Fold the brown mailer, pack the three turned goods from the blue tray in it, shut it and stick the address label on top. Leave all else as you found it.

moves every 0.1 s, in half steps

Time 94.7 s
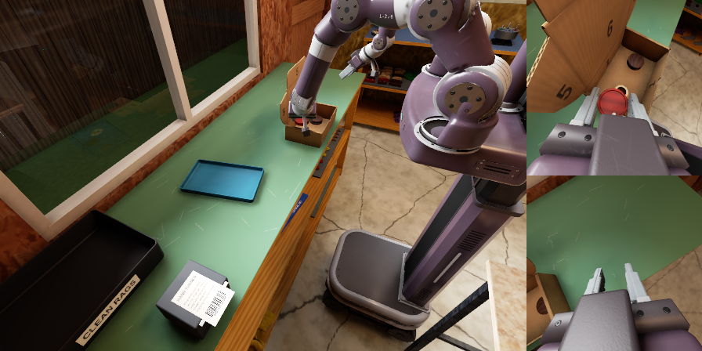C543 R587629558458577548576500565039e618517515 L531634479512571569599499484052e547531414

L552502613502516501500
L548508605
L538524582
L522550550
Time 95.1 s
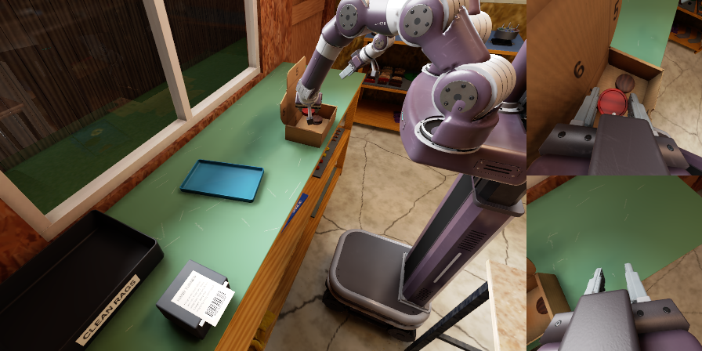C543 R588629558458577548576500565039e618517515 L540638499515571568598500479052e553538427

L510568520
L504574505
L501566498
L501552496500500500500
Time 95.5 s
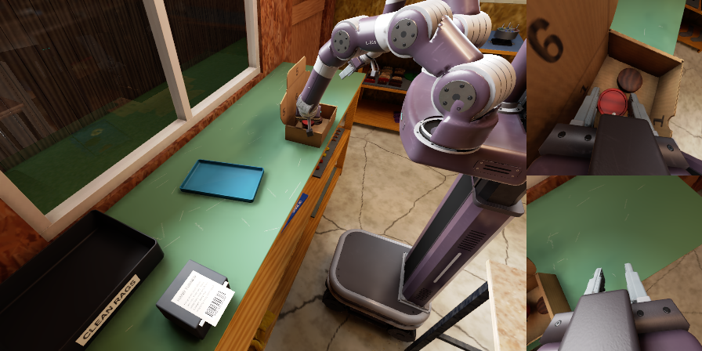C543 R587629558458577548576500566039e618517515 L541653500515571569598500479052e553552430

L500534497
L501520498
L501510498
hold
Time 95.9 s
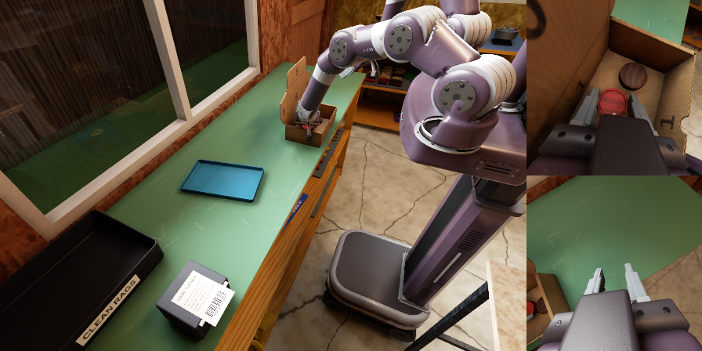C543 R588629558458577548576500566039e618517515 L541657501515571569598500479052e552557431

hold
hold
R485492493498482493500 L501498496500500500511
R470488490495462486500 L501496496
R458484486493446482500 L501484498
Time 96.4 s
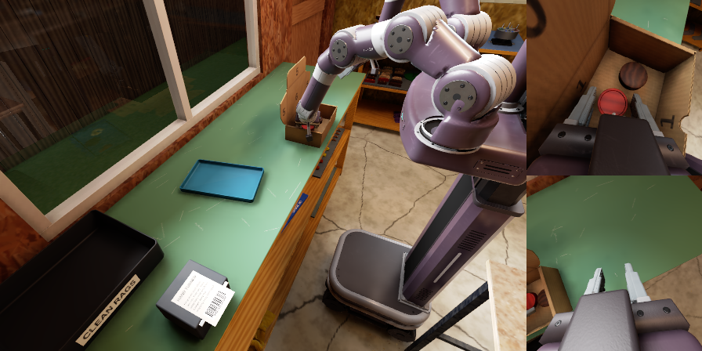C543 R584628557456580541566498575039e617515515 L541657500515571569598500479063e552557431

R452482484493438480500 L501468498498502499500
R452482484492434481500 L500436497494506498500
R454482485492434484500 L498408493490510497500
R453482482494432488500 L488404473490512497500
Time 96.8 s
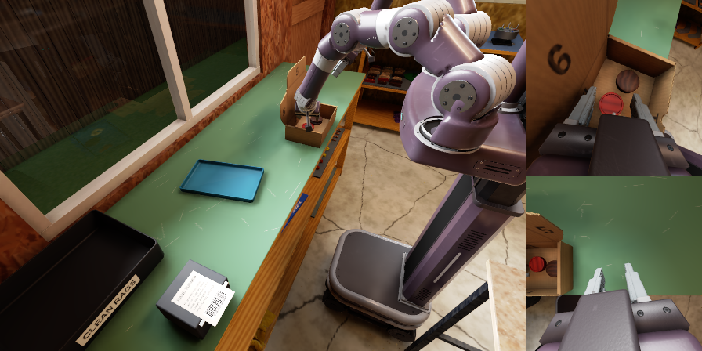C543 R574625554454587515525496597039e614512515 L540645500518574565597498475063e552545430

R452482481494430491500 L476414446490512500500
R452482481493428492500 L462432418492510501500e480434447
R452482481491428496500e485520506 L452446398492510504500e475442438
R453482482490430500500e471546515 L448454390494510505500
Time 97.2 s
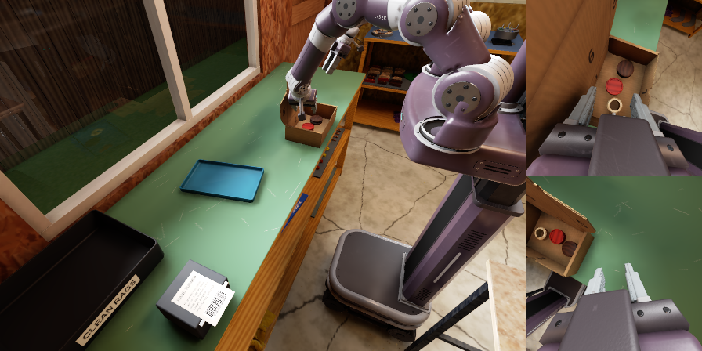C543 R563621551458590488473501596039e608516517 L533630485522578559595497469063e548529420

R452484484490430503500 L448452390496510505500
R452484484490430507500 L445448397495510504500
R451482482489432511500 L442444411495510504500
R453484482486436515500 L433452449496510502500
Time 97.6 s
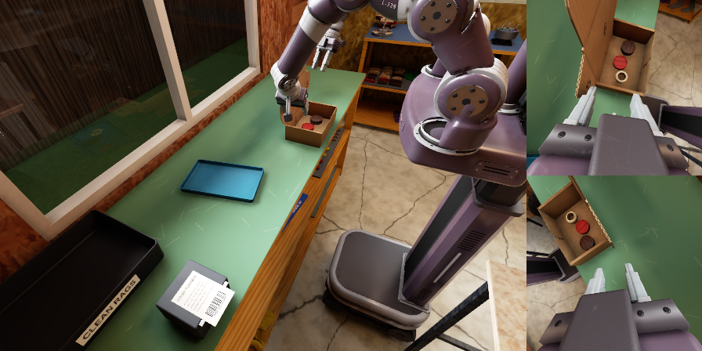C543 R553618548468587461429506570039e601529521 L521619464523580555593500462063e543519407

R458486486488442516500 L423462486497510498500
R470490490490460513500 L430478512495510496500
R483494492494480508500 L447490520497506498500
R495496494498492506500 L473494515
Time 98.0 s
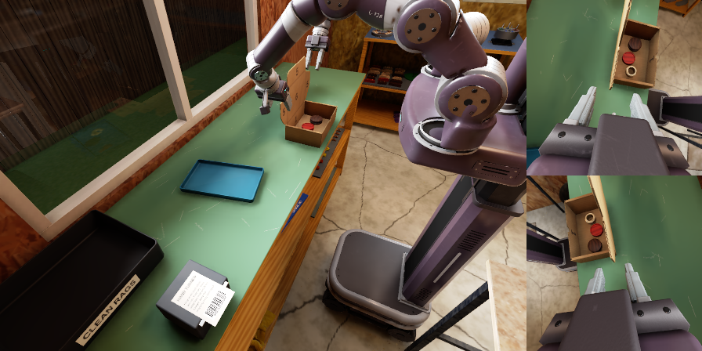C543 R546616546476581447411504545039e596544523 L507614464528581551590497456063e537523406

R500496493
L502496497
hold
hold
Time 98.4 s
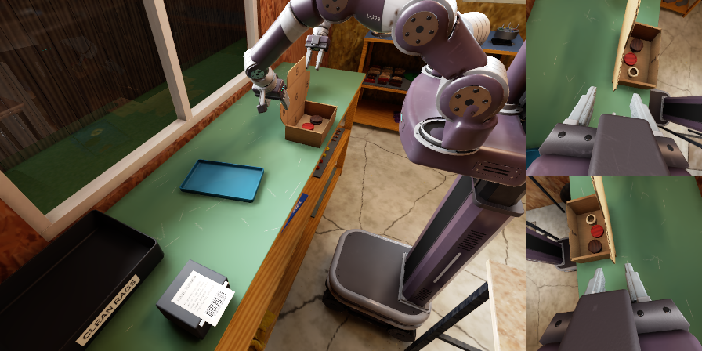C543 R546615546476581446410502544039e596544523 L506614465527581552590497456063e536524406

hold
R497512488500504497500 L505514506500498497475
R493524477498506496500 L510528513498496496500
R489534471 L514538518
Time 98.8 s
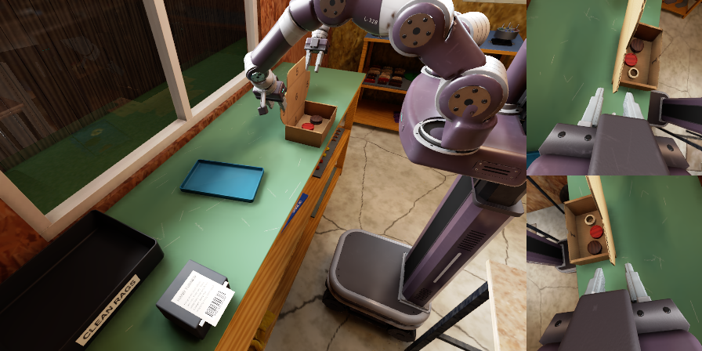C543 R545618544476581446411504546039e595544522 L507617467528581551591495458038e536527408

R489538471501504498500 L514538521500498500500
R492532474 L512530517
R495518481500500500500 L510520510
R497506490
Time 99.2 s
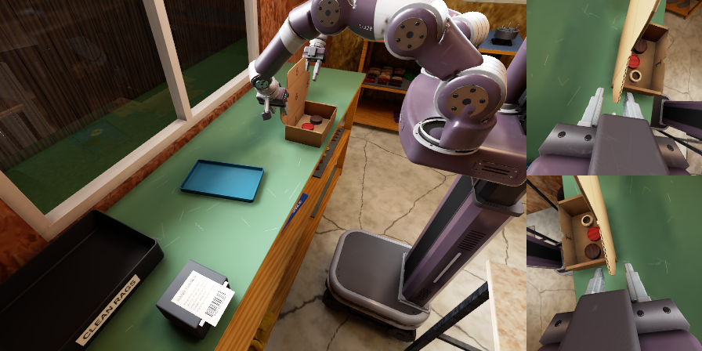C543 R543625539476581446412505547039e593545521 L509624471528581551591495458038e536531411

hold
L501498498
hold
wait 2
R501498496500500500461 L501498496500500500462
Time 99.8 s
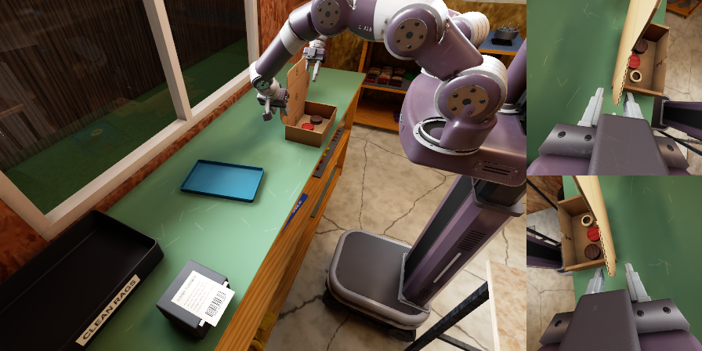C543 R543626539476581446412505547039e593545521 L509624471528581551591495459038e536532411

hold
hold
hold
hold
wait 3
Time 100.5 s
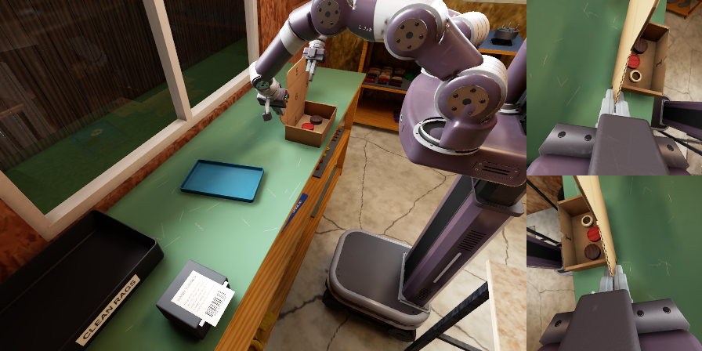C543 R543626539476581446412505547006e592545521 L509624471528581551591495459006e536532411

R502496497500500500504 L501498498500500500504
Re502504501 Le494496505
hold
Re500504500 Le492494504
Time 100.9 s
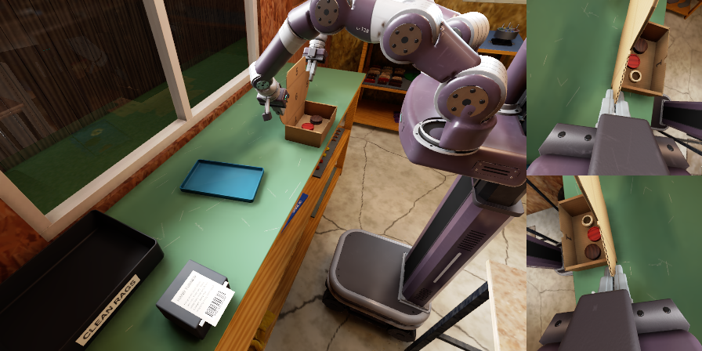C543 R543626539476581446412505547006e593545521 L509624471528581551591495459006e535531412

hold
R501498496502502501500 L502498497500498500500
R506498492502518501500 L508498496500482500500
R513496487503538500500 L518496493499464502500
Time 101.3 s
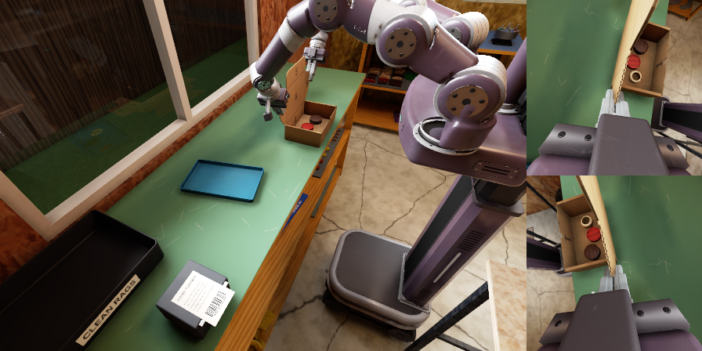C543 R543626539473581448414504552006e593542521 L509624471525581553593495463006e535528412

R517496481501552498500 L526496492499448502500
R519496475501562498500e510460493 L529496495496438502500e537448511
R517496471501566498500e521426473 L531496499496434502500e523468513
R516496467504566498500 L534500501496432502500e552464527
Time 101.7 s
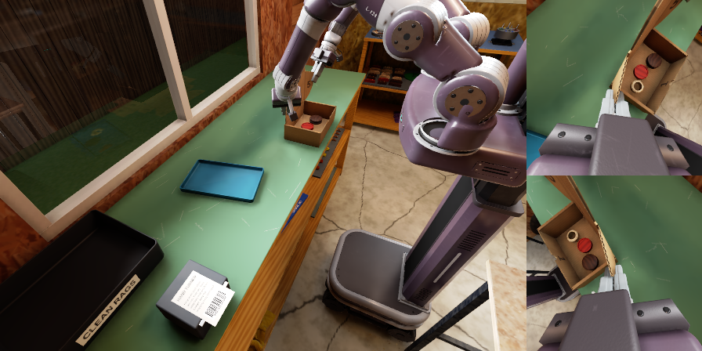C543 R547625536454582465444504583006e599526517 L514624470500582558600496505006e543518413

R512496469502562497500e503460482 L530498503494436501500e558476527
R507498470501558498500e500458467 L528500503494442501500e533492516
R506498472501554498500e497476480 L525500507496446502500e555496524
R505498474501548498500 L522500507498452503500
